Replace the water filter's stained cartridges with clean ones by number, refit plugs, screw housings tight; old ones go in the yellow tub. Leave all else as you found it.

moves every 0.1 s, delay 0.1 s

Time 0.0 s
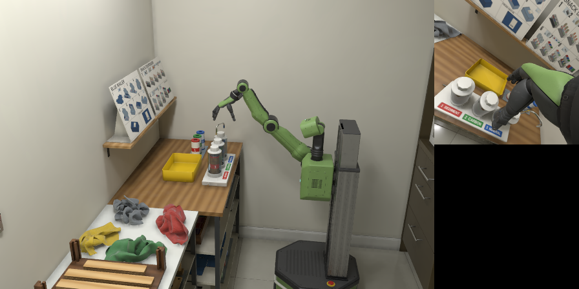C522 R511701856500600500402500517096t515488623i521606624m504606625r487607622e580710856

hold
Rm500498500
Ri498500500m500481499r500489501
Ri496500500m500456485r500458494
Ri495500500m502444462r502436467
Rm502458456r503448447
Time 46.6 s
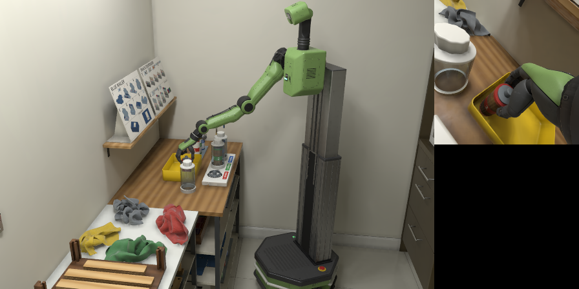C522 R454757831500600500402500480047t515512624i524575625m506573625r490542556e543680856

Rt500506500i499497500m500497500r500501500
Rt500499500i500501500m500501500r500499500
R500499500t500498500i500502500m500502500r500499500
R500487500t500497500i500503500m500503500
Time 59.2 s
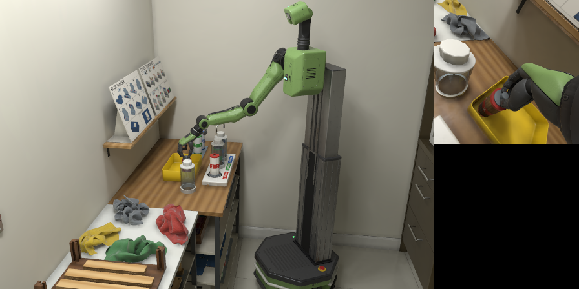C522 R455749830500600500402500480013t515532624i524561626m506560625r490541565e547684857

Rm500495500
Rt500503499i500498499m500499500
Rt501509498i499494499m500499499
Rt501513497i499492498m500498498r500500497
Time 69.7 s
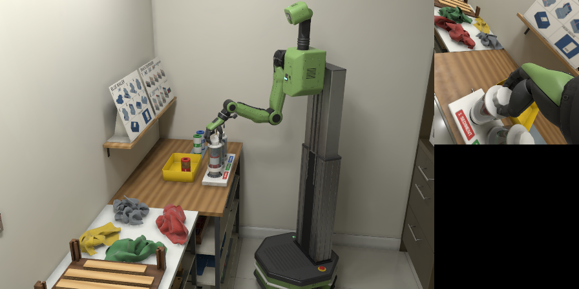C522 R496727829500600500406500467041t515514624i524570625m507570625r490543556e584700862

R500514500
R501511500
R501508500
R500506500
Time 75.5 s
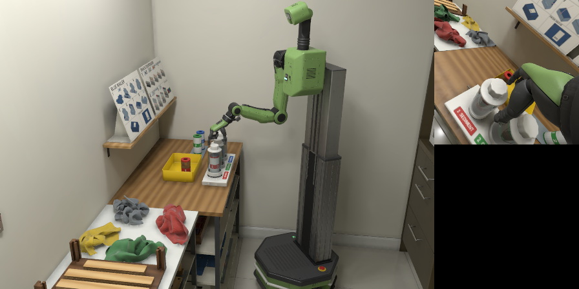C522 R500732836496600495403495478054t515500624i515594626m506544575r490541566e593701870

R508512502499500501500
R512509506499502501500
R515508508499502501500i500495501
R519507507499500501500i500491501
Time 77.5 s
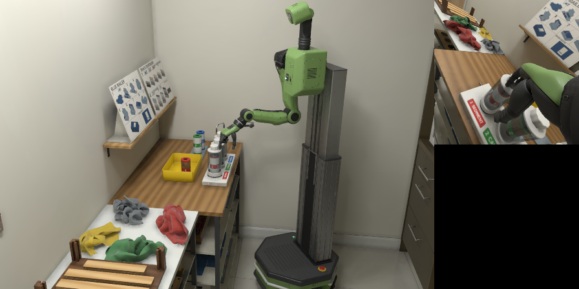C522 R513736830484599497409484461050t515499624i519585626m506544575r490541566e610700866

R480508493504498491500i499506500
R480508499502502492500i499505500
R481507504500505492500
R485507510499508493500i500502500
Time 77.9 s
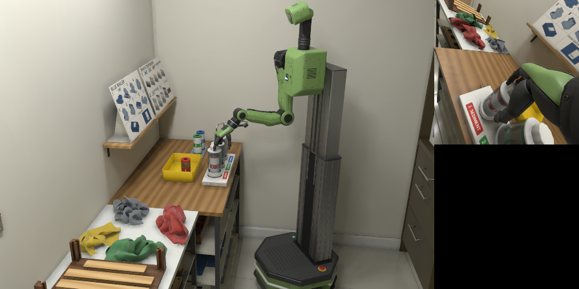C522 R506736827490600500410491458054t515499624i518593626m506544575r490541566e599701862

R488507514498510494500i499501500
R494508518497511496500
R499508520497510497500
R507507520498508499500i498497500
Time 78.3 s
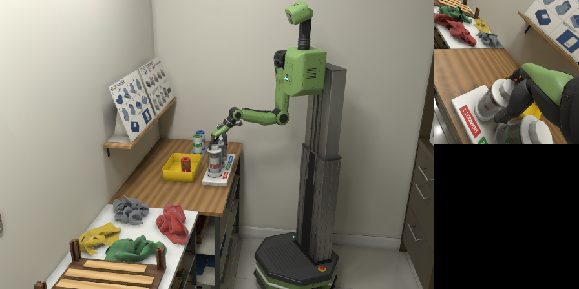C522 R501737831494600496405494470056t515499624i518598625m506544575r490541566e594701866

R513507519498506500500i498494501
R518507515498504501500i497491501
R522506509499501502500i498488502
R523506502501497502500i499486503
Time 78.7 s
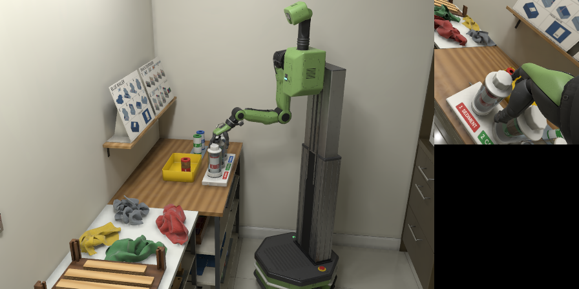C522 R504738837491599493403490479059t515499624i515603623m506544575r490541566e600701872

R523506496503494502500i502484503
R519506488504492502500i504483503
R515506481505490501500i505483503
R508507475506489499500i505485502
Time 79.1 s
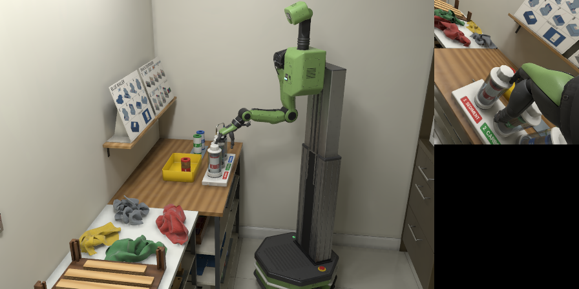C522 R511738839485599493405484474056t515500624i511597624m506544575r490541566e609700874

R501508471507489496500i505491502
R492509474506490494500i505496501
R486509481506492493500i505500501
R482509489504495492500i504506500
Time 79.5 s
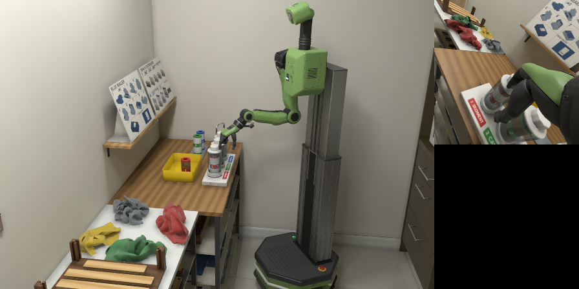C522 R513737830484599498409485461048t515499624i514581626m506544575r490541566e609700865

R480509495503499491500i503508500
R480509501501503491500i501510500
R481509506500506492500i501509500
R484509512499509493500i500507500
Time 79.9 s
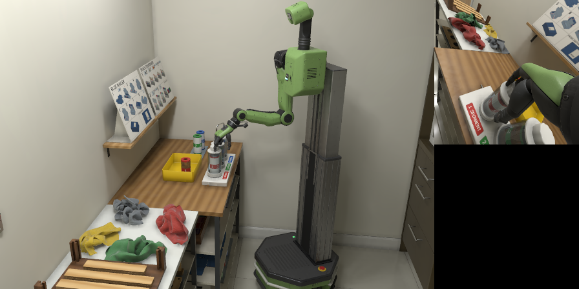C522 R505737827491600500410491458052t515499624i519589626m506544575r490541566e599701862

R489508516498510495500i498504499
R496508519497511496500
R502507520497510498500i497499499
R508506519498508499500i498496501
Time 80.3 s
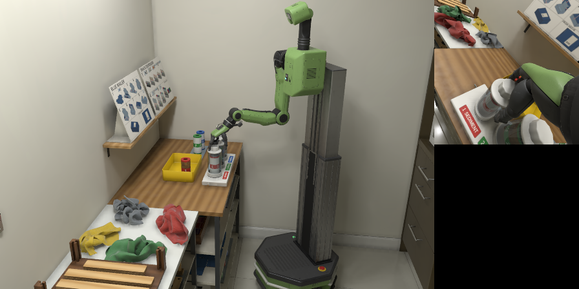C522 R501738831495600496405494471057t515499624i518599625m506544575r490541566e594701866

R513506517498506500500i498494501
R518506513499503501500i497491502
R522506508500499502500i498488502
R524506501501496503500i500486503
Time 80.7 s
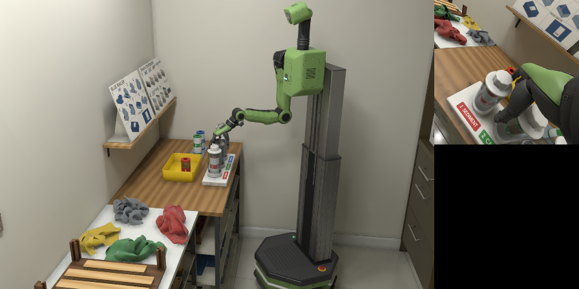C522 R504739837492599493403490479059t515499624i514603623m506544575r490541566e600701872

R522506494502494503500i503484503
R518505487504492502500i504483504
R513506479505490500500i505483503
R506506473506489498500i505486503
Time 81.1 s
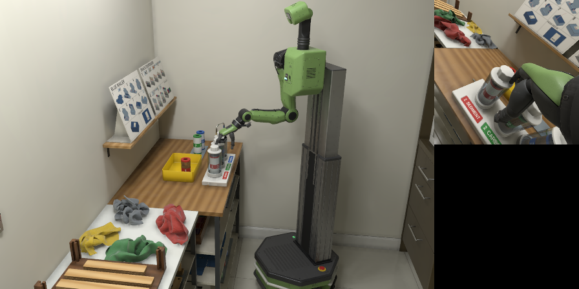C522 R512739839485599493405484473056t515500624i511597624m506544575r490541566e610700873

R499508471507489496500i505493501
R491509476507490495500i505498501
R485509483506492493500i505503500
R481509490504496492500i504507500
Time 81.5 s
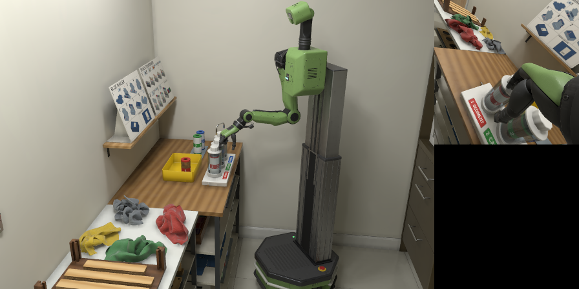C522 R512738830484599498410485460048t515499624i515581626m506544575r490541566e609700865

R479509496502500491500i502509500
R480509502501504492500i501510500
R482508507500507492500i501508500
R488507508500506494500i500505499
